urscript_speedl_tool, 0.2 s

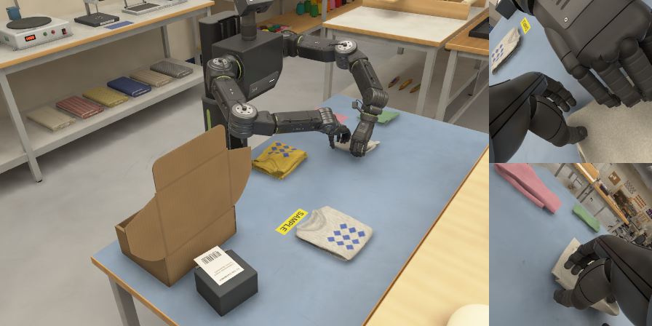R 323 858 1437, 11 99 13, 64 -16 75, 32, tips 13 17 104, 18 62 105, 3 62 105, -10 61 102, -23 63 92. L 393 856 1378, 11 99 13, 64 -17 75, 32, tips 13 -17 104, 18 -62 105, 3 -62 105, -10 -61 102, -23 -64 92. Base. Camera 882, -2 55 84, 100 4 0

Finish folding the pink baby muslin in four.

speedl(in_tool([0.001, -0.017, -0.002, 0.17, -0.01, 0.00]), a=5) # right
rq_move(153) # right
set_thumb([0.000, 0.000, 0.000]) # right
set_index([0.000, 0.000, 0.000]) # right
set_middle([0.000, 0.000, 0.000]) # right
set_ring([0.000, 0.000, 0.000]) # right
set_little([0.000, 0.000, 0.000]) # right
speedl(in_tool([0.001, -0.015, -0.002, 0.17, 0.01, 0.00]), a=5) # left
rq_move(154) # left
set_thumb([0.000, 0.000, 0.000]) # left
set_index([0.000, 0.000, 0.000]) # left
set_middle([0.000, 0.000, 0.000]) # left
set_ring([0.000, 0.000, 0.000]) # left
set_little([0.000, 0.000, 0.000]) # left
set_base([0.000, 0.000, 0.00])
